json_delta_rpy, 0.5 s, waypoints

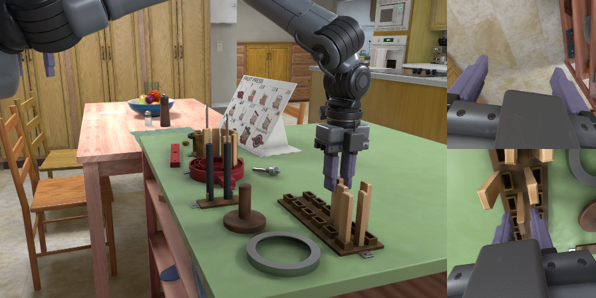R 164 -778 101, -1 1 -100, -52 85 1, 27. L 387 63 298, 0 0 -100, 0 -100 0, 94. Base. Camera -613 -698 380, 94 19 -27, 20 -98 0

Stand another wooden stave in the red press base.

{"right": {"position": {"x": -0.4, "y": -0.2, "z": 0.9}, "grip": 0.04}, "left": {"position": {"x": -0.2, "y": 0.1, "z": 0.2}}, "base": {"forward": -0.1, "left": -0.1, "turn_left": 0.0}}
